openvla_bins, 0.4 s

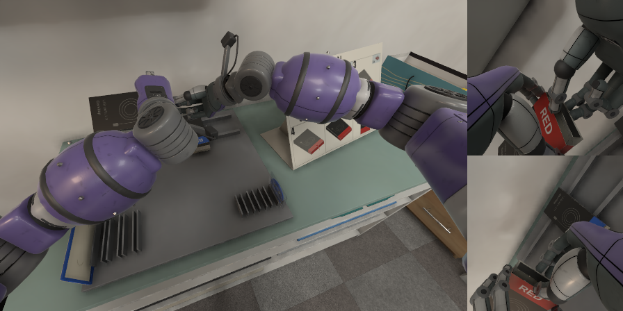R -150 -126 465, -98 19 3, 3 3 100, 13, tips 15 32 124, 23 61 125, 6 60 125, -10 40 66. L -185 -119 454, -44 8 89, 16 99 -1, 81, tips 15 2 124, 24 -94 126, 6 -94 126, -10 -43 56. Base. Head -19 49. Camera 489, 0 -65 -76

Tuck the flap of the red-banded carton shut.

128 128 128 128 128 128 14 128 132 128 127 124 128 128 125 128 128 128 128 128 128 128 128 128 128 175 128 128 128 128 128 128 128 128 128 128 128 128 128 128 128 128 128
